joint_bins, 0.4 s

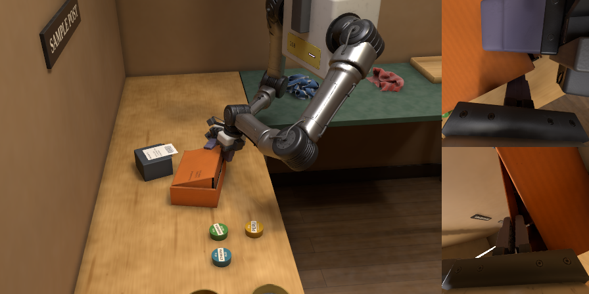R joints -9 18 -34 108 -27 -14 -38, 417 -59 101, 86 47 -20, -29 13 -95, 6. L joints 50 22 -92 109 -141 79 16, 374 -3 88, 17 -13 -98, -95 -28 -13, 0. Torso joints 470. Base. Camera 936 1308 985, -33 -79 -51, -92 39 -2

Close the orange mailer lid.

128 128 128 128 128 128 128 0 133 134 130 145 130 135 129 1 128 128 128 128
